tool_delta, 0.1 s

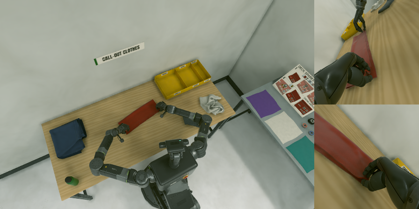R 81 1708 849, -12 99 12, -69 -17 71, 12, tips 15 33 125, 22 59 125, 4 60 125, -13 59 122, -27 61 109. L -213 1709 620, 9 99 10, -67 13 -73, 14, tips 16 -31 125, 21 -60 125, 4 -60 125, -13 -59 121, -28 -61 110. Base. Camera 1736, 3 88 47, 100 -4 0

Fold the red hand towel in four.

R500498499500500500503t501500500i500503500m500502500r500502500l500502500 L500502499500500500504t499500499i500495500m501496499r500497500l500496500 B500500500
